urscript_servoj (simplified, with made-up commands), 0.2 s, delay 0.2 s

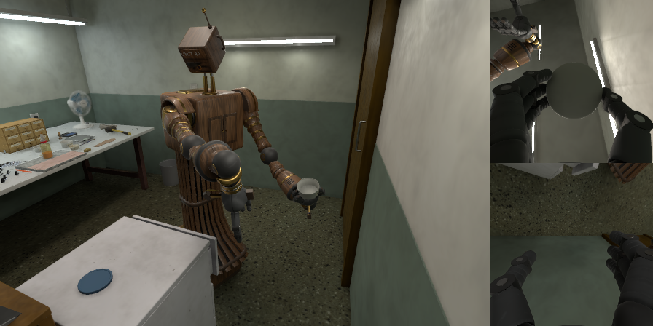R joints 78 19 27 -161 113 37, 711 -396 133, -8 27 -96, -64 73 26, 105, tips 0 -62 145, 23 61 146, 0 61 146, -23 61 146. L joints 42 -10 28 -45 78 -55, 720 -34 109, 36 -65 66, 77 61 18, 73, tips 0 50 145, 23 -35 147, 0 -41 147, -23 -37 147. Torso joints 709. Camera 1252 -885 634, -67 64 -38, 69 72 -2
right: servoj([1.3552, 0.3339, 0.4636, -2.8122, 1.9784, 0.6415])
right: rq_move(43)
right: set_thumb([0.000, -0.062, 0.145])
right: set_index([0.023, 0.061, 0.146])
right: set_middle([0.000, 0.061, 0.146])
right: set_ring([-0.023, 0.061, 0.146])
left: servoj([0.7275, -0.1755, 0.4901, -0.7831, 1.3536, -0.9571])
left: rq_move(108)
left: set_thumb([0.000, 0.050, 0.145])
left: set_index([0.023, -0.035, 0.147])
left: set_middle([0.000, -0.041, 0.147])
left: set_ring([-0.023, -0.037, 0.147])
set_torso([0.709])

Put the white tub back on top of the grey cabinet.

right: servoj([1.3931, 0.2044, 0.4424, -2.7810, 1.9759, 0.7812])
right: rq_move(42)
right: set_thumb([0.000, -0.063, 0.145])
right: set_middle([0.000, 0.061, 0.147])
right: set_ring([-0.023, 0.060, 0.146])
left: rq_move(137)
left: set_thumb([0.000, 0.028, 0.143])
left: set_index([0.023, -0.023, 0.145])
left: set_middle([0.000, -0.030, 0.146])
left: set_ring([-0.023, -0.024, 0.145])
